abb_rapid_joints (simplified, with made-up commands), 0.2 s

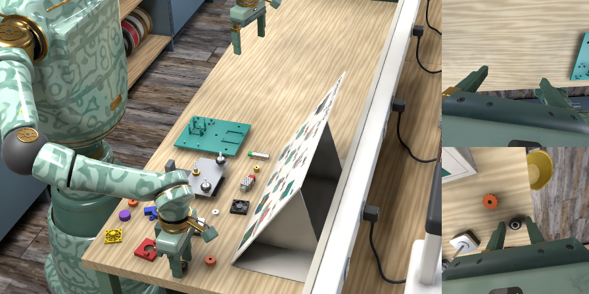R joints 79 56 -92 75 109 -85 45, 512 -421 14, 0 0 -100, 0 -100 0, 42. L joints 95 65 -92 113 121 -105 65, 432 317 151, 1 0 -100, -29 -96 0, 110. Torso joints 357. Base. Camera 973 -1252 1055, -31 73 -61, 94 34 -6
T_ROB_R: MoveAbsJ [78.7,56.1,-92.4,74.9,109.2,-85.0,44.6], v10, fine, tool0;
T_ROB_R: g_MoveTo 41.9;
T_ROB_L: MoveAbsJ [95.2,64.9,-92.3,113.1,121.4,-105.4,64.6], v10, fine, tool0;
T_ROB_L: g_MoveTo 110.0;
Set_torso [357.0];
Set_base [0.0,0.0,0.0];

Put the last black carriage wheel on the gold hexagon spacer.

T_ROB_R: MoveAbsJ [78.6,56.2,-92.2,74.9,109.0,-84.6,44.4], v10, fine, tool0;
Set_base [0.1,0.2,0.0];
